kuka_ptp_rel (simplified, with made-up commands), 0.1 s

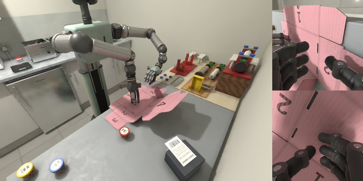R joints 103 7 -118 96 -72 -8 51, 555 -55 45, 29 -18 -94, -56 76 -32, 5, tips 0 -12 145, 23 10 146, 0 10 147, -23 10 147. L joints 69 68 -88 103 -42 32 36, 491 191 62, 2 -81 -59, 7 59 -80, 26, tips 0 21 144, 23 -22 146, 0 -23 146, -23 -23 146. Torso joints 738. Base. Camera 1010 -503 613, -56 58 -59, 74 68 -4

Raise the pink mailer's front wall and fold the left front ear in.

R: PTP_REL {A1 -0.58, A2 0.42, A3 0.80, A4 -1.64, A5 -0.39, A6 1.62, A7 1.83}
R: GRIP(4.8)
L: PTP_REL {A1 -0.84, A2 1.19, A3 -0.03, A4 1.16, A5 0.21, A6 0.29, A7 0.27}
L: GRIP(30.2)
L: SET_thumb({thumb_x 0.0, thumb_y 2.9, thumb_z 1.1})
L: SET_index({index_x 0.0, index_y -1.0, index_z 0.6})
